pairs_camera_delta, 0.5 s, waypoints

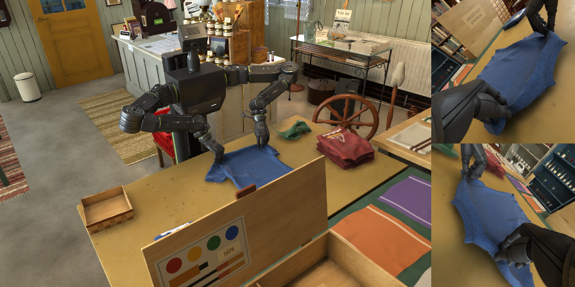R 14 78 1522, 7 85 52, 86 21 -46, 0, tips 15 35 106, 18 46 107, 4 40 104, -11 38 102, -24 39 92. L 216 7 1610, 8 85 51, -7 -51 86, 0, tips 13 -36 105, 18 -47 107, 3 -45 107, -10 -38 103, -23 -40 92. Base. Camera 888, -8 -85 -52

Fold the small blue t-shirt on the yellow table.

R: position x=-1 y=+10 z=+7 rotation rx=-0.1 ry=+0.0 rz=+0.0 thumb thumb_x=+4 thumb_y=+44 thumb_z=-30 index index_x=-4 index_y=-28 index_z=-15 middle middle_x=+0 middle_y=-9 middle_z=-5 ring ring_x=+0 ring_y=+0 ring_z=+0 little little_x=+0 little_y=+0 little_z=+0 | L: position x=+0 y=+10 z=+7 thumb thumb_x=+7 thumb_y=-45 thumb_z=-30 index index_x=-2 index_y=+27 index_z=-14 middle middle_x=+2 middle_y=+15 middle_z=-8 ring ring_x=+0 ring_y=+0 ring_z=+0 | base forward=+0 left=+0 turn_left=+0.0
